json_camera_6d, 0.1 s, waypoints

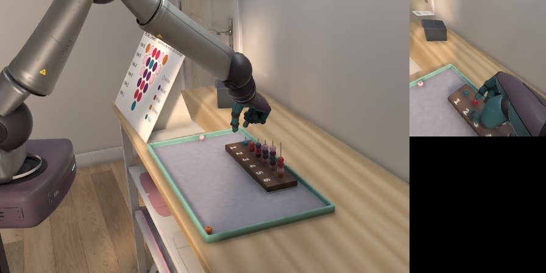R 94 -29 1311, -21 76 62, 73 -30 62, 12, tips 15 28 124, 15 66 125, 7 44 74, -10 40 66, -22 39 59. Camera 598, -5 -92 -39
{"arm": {"position": [0.094, -0.029, 1.311], "rotation": [-0.652, -0.580, 0.488, 0.728, -0.298, 0.617], "gripper": 0.012, "thumb": [0.015, 0.028, 0.124], "index": [0.015, 0.066, 0.125], "middle": [0.007, 0.044, 0.074], "ring": [-0.010, 0.040, 0.066], "little": [-0.022, 0.039, 0.059]}}

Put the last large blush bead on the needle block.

{"arm": {"position": [0.059, -0.034, 1.367], "rotation": [-0.565, -0.612, 0.553, 0.806, -0.264, 0.530], "gripper": 0.013, "thumb": [0.015, 0.027, 0.124], "index": [0.015, 0.066, 0.125], "middle": [0.007, 0.043, 0.073], "ring": [-0.010, 0.040, 0.065], "little": [-0.021, 0.040, 0.059]}}
